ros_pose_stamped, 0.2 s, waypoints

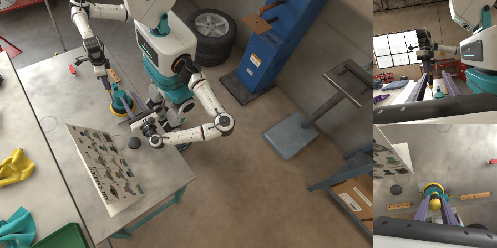R 395 1 241, 0 0 -100, -30 -96 0, 33. L 354 177 307, -1 -100 6, -100 1 0, 48. Base. Camera 536 782 1203, -33 -34 -88, -82 57 8
right_pose: {position: {x: 0.3949, y: 0.0005, z: 0.2407}, orientation: {x: -0.989, y: 0.150, z: 0.002, w: 0.001}}
right_gripper: {position: 0.0332}
left_pose: {position: {x: 0.3543, y: 0.1771, z: 0.3067}, orientation: {x: 0.481, y: -0.488, z: 0.511, w: 0.519}}
left_gripper: {position: 0.0476}
base: {forward: 0.0000, left: 0.0000, turn_left: 0.000}

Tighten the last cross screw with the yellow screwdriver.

right_pose: {position: {x: 0.3946, y: 0.0005, z: 0.2407}, orientation: {x: -0.997, y: -0.081, z: 0.001, w: -0.001}}
right_gripper: {position: 0.0001}
left_pose: {position: {x: 0.3542, y: 0.1771, z: 0.3066}, orientation: {x: 0.481, y: -0.488, z: 0.511, w: 0.519}}
base: {forward: -0.0001, left: 0.0000, turn_left: 0.000}
